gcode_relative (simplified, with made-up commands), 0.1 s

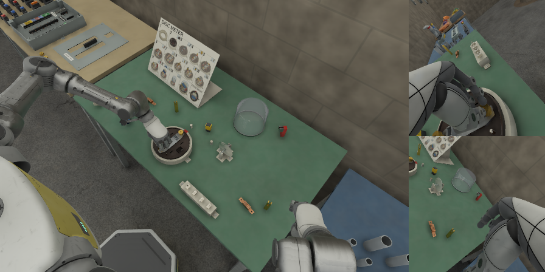R 523 -439 313, 0 0 -100, 87 50 0, 54, tips 11 2 134, 16 99 135, 7 47 80, -11 43 71. L 510 150 74, 1 -7 -100, -3 100 -7, 0, tips 17 -41 131, 27 -59 133, 6 -51 130, -11 -58 131. Base. Camera 230 -372 1044, 39 36 -84, 68 -73 1

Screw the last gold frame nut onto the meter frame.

T1 G91 G1 X0.0 Y0.0 Z0.0 A0.0 B0.0 C0.0 S54.5
T2 G91 G1 X0.8 Y-1.3 Z0.0 A-0.4 B-0.3 C-4.1 S0.0
